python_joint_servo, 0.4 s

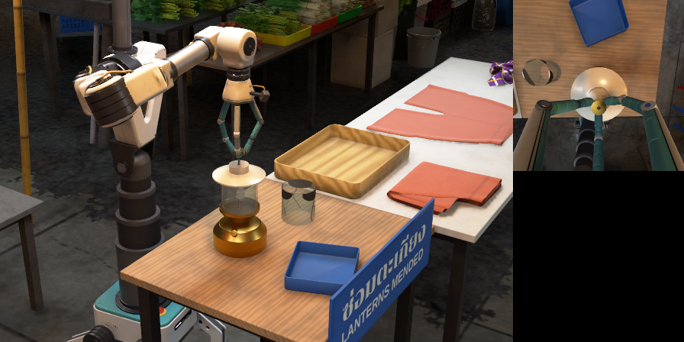R joints 113 51 -84 127 113 -99 -151, 451 -161 285, 0 0 -100, -64 -77 0, 22, tips 0 -17 198, 15 9 199, -15 9 198. Torso joints 327. Base. Camera 1297 -1847 1092, -39 82 -42, 90 43 0
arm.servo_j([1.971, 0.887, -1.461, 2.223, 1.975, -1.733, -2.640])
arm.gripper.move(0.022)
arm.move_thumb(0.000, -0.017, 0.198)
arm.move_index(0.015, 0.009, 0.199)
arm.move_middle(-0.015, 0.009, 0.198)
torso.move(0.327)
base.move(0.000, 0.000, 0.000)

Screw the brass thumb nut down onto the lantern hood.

arm.servo_j([1.958, 0.893, -1.468, 2.237, 1.958, -1.725, -2.636])
arm.gripper.move(0.007)
arm.move_thumb(0.000, -0.007, 0.195)
arm.move_index(0.000, 0.001, 0.193)
arm.move_middle(-0.001, 0.001, 0.193)
